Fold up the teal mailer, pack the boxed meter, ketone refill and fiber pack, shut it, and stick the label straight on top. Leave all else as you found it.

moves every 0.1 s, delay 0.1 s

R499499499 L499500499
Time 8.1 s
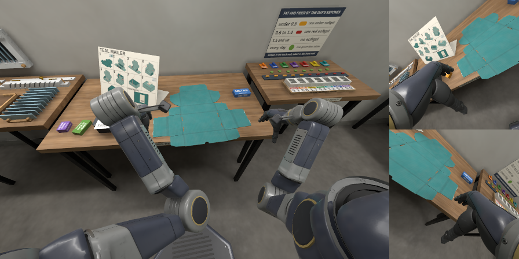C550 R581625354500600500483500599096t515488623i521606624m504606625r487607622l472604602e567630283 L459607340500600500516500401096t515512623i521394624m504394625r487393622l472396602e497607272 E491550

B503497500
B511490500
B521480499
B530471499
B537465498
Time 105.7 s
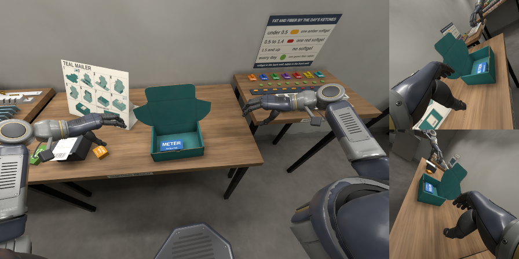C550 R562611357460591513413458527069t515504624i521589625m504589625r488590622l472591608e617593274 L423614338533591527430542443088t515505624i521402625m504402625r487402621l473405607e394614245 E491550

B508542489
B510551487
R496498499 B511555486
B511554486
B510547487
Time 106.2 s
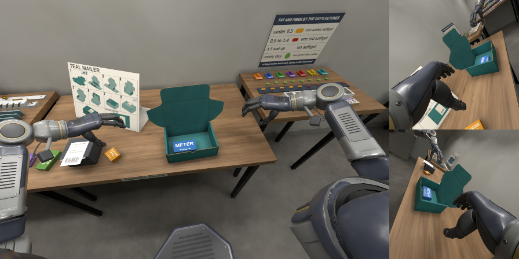C550 R562611358460591513413458527069t515504624i521589625m504589625r488590622l472591608e618593274 L423614338533591527430542443088t515505624i521402625m504402625r487402621l473405607e395614245 E491550

B507536490
B504523494
hold
hold
hold
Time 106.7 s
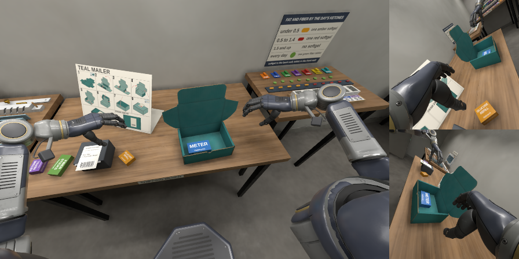C550 R564611357460591513413458527069t515504624i521589625m504589625r488590622l472591608e620593274 L424614338533591527430542443088t515505624i521402625m504402625r487402621l473405607e396614245 E491550

hold
hold
hold
hold
hold
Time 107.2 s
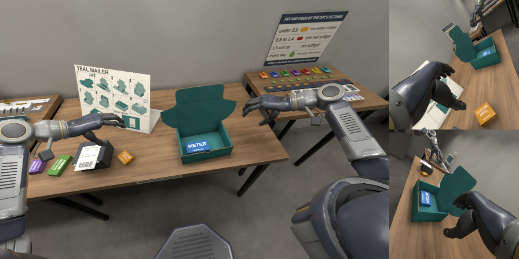C550 R563611358460591513413458527069t515504624i521589625m504589625r488590622l472591608e618593274 L423614338533591526430542443088t515505624i521402625m504402625r487402621l473405607e394614245 E491550

hold
L490502497499497501500
L478504496497493501500
L467506494496490501500
L460508493495488502500
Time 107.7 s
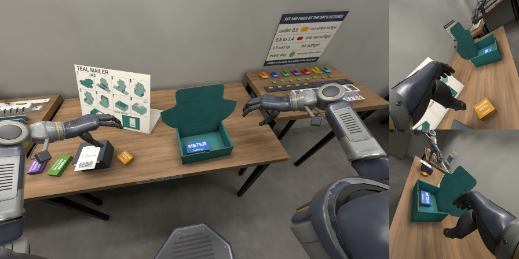C550 R563611357460591513413458527069t515504624i521589625m504589625r488590622l472591608e618593274 L419615337531592526432540438088t515505624i521402625m504402625r487402621l473405607e394614243 E491550

L455509493495486502500e494494488
L453510493495485502500e493493488
L452510492494485502500e493493491
L452510492494486503500e493492494
L452509493494486503500e493491495
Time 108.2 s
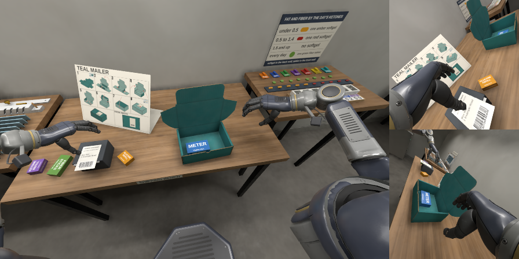C550 R563611358460591513413458527069t515504624i521589625m504589625r488590622l472591608e618593274 L394621334521595523450531419088t515505624i521402625m504402625r487402621l473405607e392611237 E491550

L452510493494485502500e493491496
L452510493494485503500e493491497
L453510493494485503500e492490499
L453509493495485503500e492489501
L452510493495486503500e492488503
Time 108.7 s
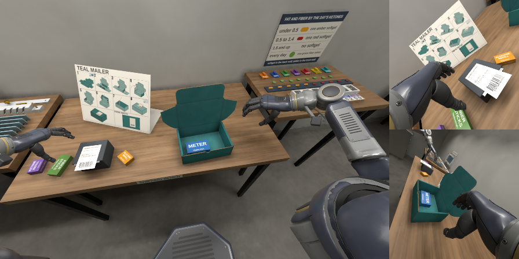C550 R563611358460591513413458527069t515504624i521589625m504589625r488590622l472591608e618593274 L370626330512598517471520407088t515505624i521402625m504402625r487402621l473405607e388606235 E491550

L452510493494486503500e491486506
L453509493494485502500e491486508
L454509493495485502500e492486509
L456509493495486503500e492485511
L461508494495488503500
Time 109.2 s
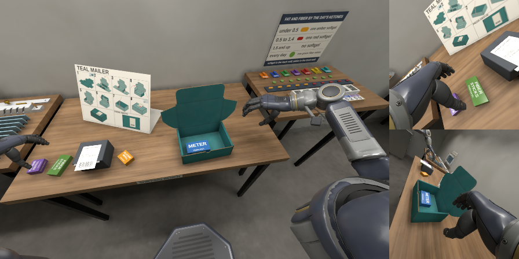C550 R563611358460591513413458527069t515504624i521589625m504589625r488590622l472591608e618593274 L340632326505600508501508400088t515505624i521402625m504402625r487402621l473405607e383599238 E491550

L466507495496490502500
L472505496497492502500
L479503497497493502500
L489501498
hold
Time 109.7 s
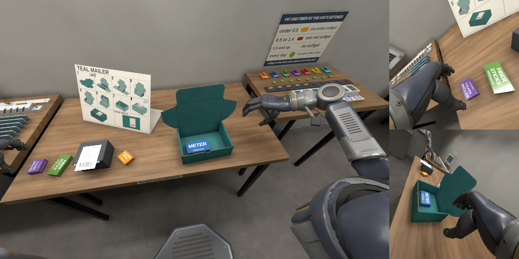C550 R563611358460591513413458527069t515504624i521589625m504589625r488590622l472591608e618593274 L322636323501600500519500402088t515505624i521402625m504402625r487402621l473405607e380592245 E491550

hold
hold
E502500
L500500499 E519497
E548493
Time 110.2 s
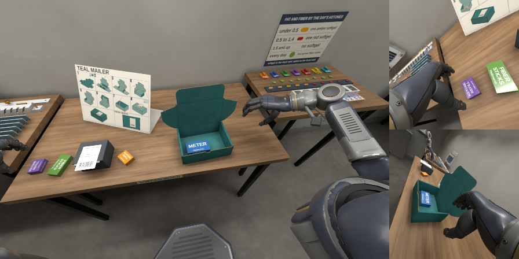C550 R563611357460591513413458527069t515504624i521589625m504589625r488590622l472591608e618593274 L322637324500600500519500402088t515505624i521402625m504402625r487402621l473405607e380591246 E491550

E578488
E595486
E591486
E567490
hold
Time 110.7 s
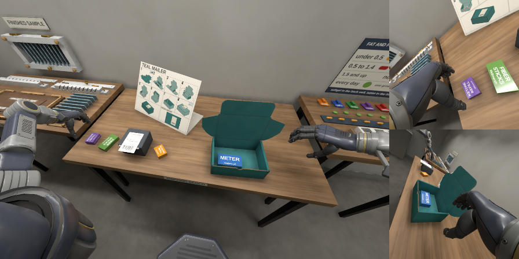C547 R604612326467591527429458557069t515504624i521589625m504589625r488590622l472591608e625594228 L367638383500600500482500402088t515505624i521402625m504402625r487402621l473405607e393592289 E512547

hold
hold
hold
hold
hold
L501500498i500501500m500502500r500501500l499499500
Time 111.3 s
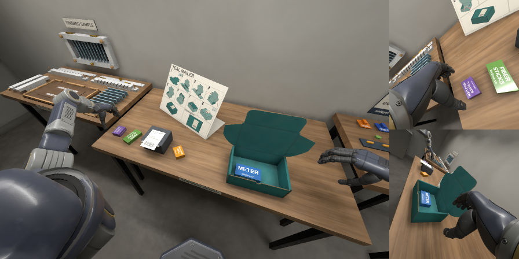C546 R616612312471591531437458565069t515504624i521589625m504589625r488590622l472591608e623595212 L388638399500600500469500405088t515505624i521402625m504402625r487402621l473405607e402593303 E520546

L504506497t500498500r500503500
L508514495500499500500t500492502i500504501m500503501
L511521494t500498500i500501500
L512524494t500492501i500504501m500503501
L508523496t500488501i500507501m500504500
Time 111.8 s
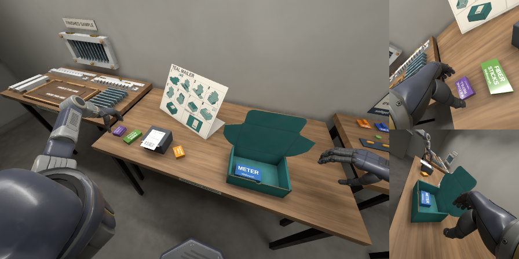C546 R616612312471591531437458565069t515504624i521589625m504589625r488590622l472591608e623595212 L392645398500600500470500405081t515500625i521404626m504405626r487404621l472404607e402597300 E520546

L504521497t500502499i500500499m500499499
L502517498t500501499i500500499m500500499e502504500
L501513499t500509498i500496499m500498500
L499507499
hold
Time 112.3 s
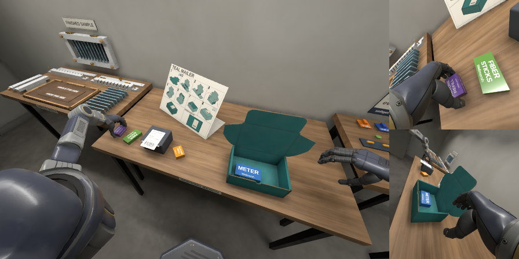C546 R616612312471591531437458565069t515504624i521589625m504589625r488590622l472591608e623595212 L393655397500600500470500405079t515499625i521406625m504406625r487404621l472404607e404601299 E520546

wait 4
L500498499
hold
hold
hold
Lt500494500i500505500m500505500r500506500l500504502
hold
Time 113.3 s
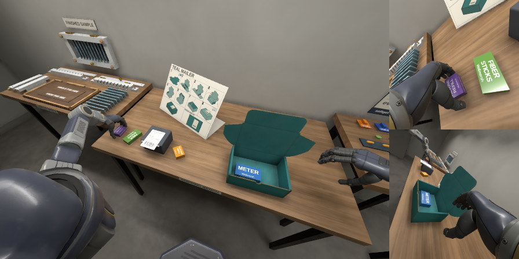C546 R616612312471591531437458565069t515504624i521589625m504589625r488590622l472591608e623595212 L393655397500600500470500405082t515502624i521405625m504405625r487404621l472404607e404602299 E520546

Lt500494500m500505500r500506500
Lt500494500i500505500m500505500r500505500l500503501
Lt500494500m500505500r500505500l500507501
Lt500494500i500505500m500505500r500505500l500507501
Lt500495500i500505500m500505500r500505500l500506500
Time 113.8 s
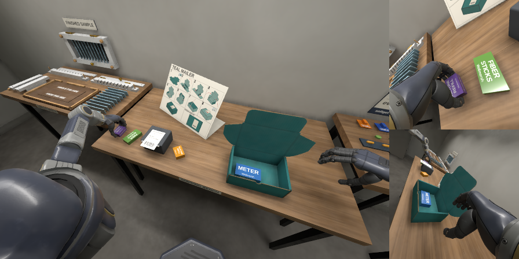C546 R616612312471591531437458565069t515504624i521589625m504589625r488590622l472591608e623595212 L393655397500600500470500405063t515492624i521413625m504414626r488414621l472413609e404602299 E520546

Lt500495500i500505500m500505500r500505500l500505500
Lt499500500i500500499m499500500r500505500l500503500
Lt500495500i500501500m500500499r500501500
Lt500489499i500503500m500501499
Lt500487499i500505500m500503499r500502500
L500493499i500506500r500502500
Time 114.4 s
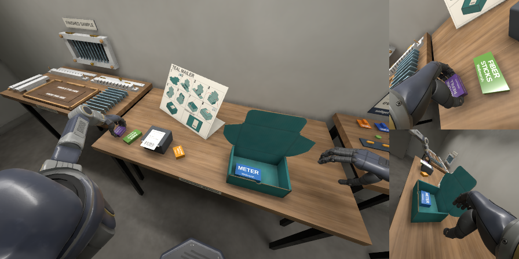C546 R616612312471591531437458565069t515504624i521589625m504589625r488590622l472591608e623595212 L393655397500600500470500405059t516490624i521416625m504416625r487417621l472419609e404602299 E520546

L500482499t500488500i500508500m500505500r500503500l500502500
L505471496
L514466489t500488499i500507500
L525469481
L535477475e493509476
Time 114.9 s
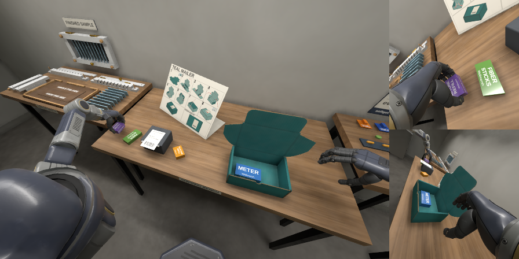C546 R616612312471591531437458565069t515504624i521589625m504589625r488590622l472591608e623595212 L396644395500600500470500405057t516489625i521417625m504417625r487418622l472420609e402601296 E520546

L541484472
L542486471
L542487471
L542486471e502510485
L543486471e502508488
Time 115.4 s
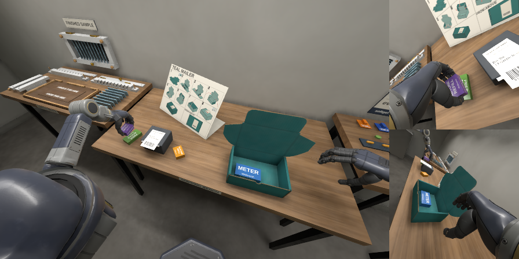C546 R616612312471591531437458565069t515504624i521589625m504589625r488590622l472591608e623595212 L418635381500600500470500405057t516489624i521417626m504417625r487418622l472420609e401608283 E520546

L543486471e503508492
L542486471500499500500e504507495
L542486471e504506498
L542487471e505504502
L541487471e505503506
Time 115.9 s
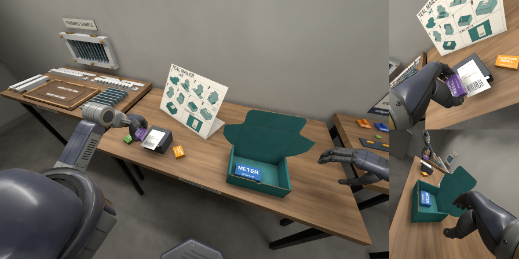C546 R616612312471591531437458565069t515504624i521589625m504589625r488590622l472591608e623595212 L441627365499600501471500404057t516489624i521417626m504417625r487418622l472420609e402612279 E520546

L541486471e505501511
L542486471e506499516
L542486471e507497522
L542487471e509496528
L542488472t499488499e512494534
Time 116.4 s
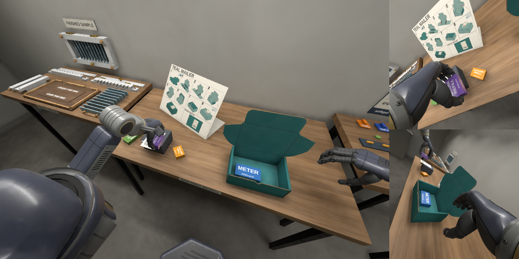C546 R616612312471591531437458565069t515504624i521589625m504589625r488590622l472591608e623595212 L465620350499600501471500404057t516489624i521417626m504417625r487418622l472420609e406613285 E520546

L543489473e518491540
L545492477e526491544
L548498483499500499500e534492544
L550503488e540493541
L551506490e545494535
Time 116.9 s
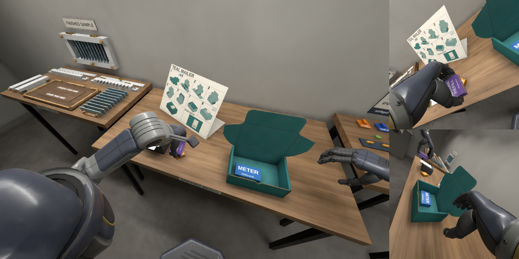C546 R615612312471591531437458565069t515504624i521589625m504589625r488590622l472591608e623595212 L489615337500600500471500404057t515489624i521417626m504417625r487418622l472420609e418609307 E520546

L551506491e547494529
L551507492e548494524
L551508492e549495519
L551507492e549495514
L550506492e548494509
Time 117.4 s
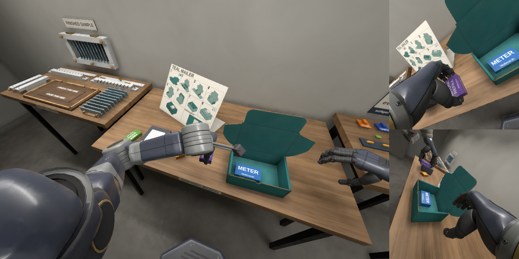C546 R615612312471591531437458565069t515504624i521589625m504589625r488590622l472591608e623595212 L518619333499600500471499404057t515489624i521417626m504417625r487418622l472420609e443605323 E520546

L550507492500500499500e547493505
L550507492e546492502
L550507492e545492498
L550507492e544491495
L550507492e543490493
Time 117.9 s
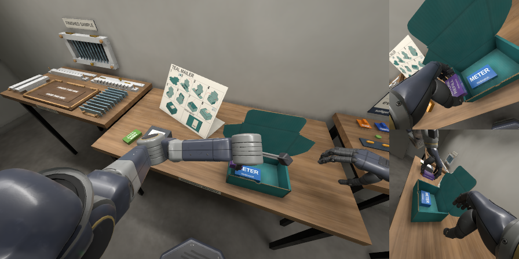C546 R615612312471591531437458565069t515504624i521589625m504589625r488590622l472591608e622595212 L546624329499600499472499404057t515489624i521417626m504417625r487418622l472420609e469601325 E520546

L549507493e542490490
L548506493e541489488
L544505493e538488486
L539505494500499499500e533489485
L532504495
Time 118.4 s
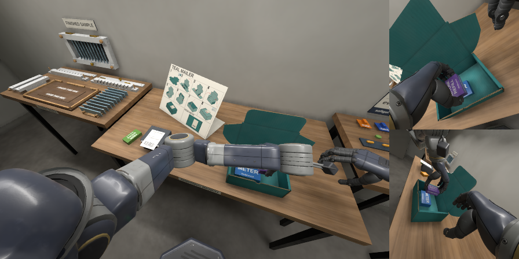C546 R615612312471591531437458565069t515504624i521589625m504589625r488590622l472591608e622595212 L573628325499600499472499404057t515489624i521417626m504417625r487418622l472420609e492595320 E520546

L525504496
L517502498
hold
hold
hold
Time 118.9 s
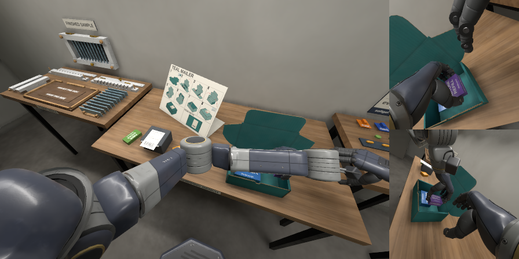C546 R615612312471591531437458565069t515504624i521589625m504589625r488590622l472591608e622595212 L586630323500600499473499404057t515489624i521417626m504417625r487418622l472420609e502592314 E520546

hold
L499499499
L499501499
L499511502
L499522504
